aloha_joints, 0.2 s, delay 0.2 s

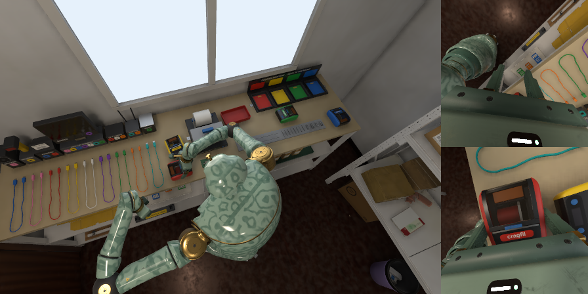R joints 71 24 -73 113 87 -97 49, 459 6 855, 19 36 -91, 88 -48 -1, 108. L joints 120 72 -95 132 -116 118 -68, 375 295 998, -1 0 -100, 100 3 -1, 43. Torso joints 254. Base. Camera 6 214 2043, 28 -36 -89, -75 -66 3
[2.102, 1.255, -1.658, 2.301, -2.030, 2.062, -1.180, 0.39, 1.247, 0.423, -1.275, 1.965, 1.527, -1.685, 0.856, 0.98, 0.254, 0.000, 0.000, 0.000]

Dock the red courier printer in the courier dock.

[2.102, 1.256, -1.658, 2.302, -2.030, 2.061, -1.180, 0.39, 1.336, 0.424, -1.261, 1.995, 1.637, -1.738, 0.918, 0.89, 0.254, 0.000, 0.000, 0.000]
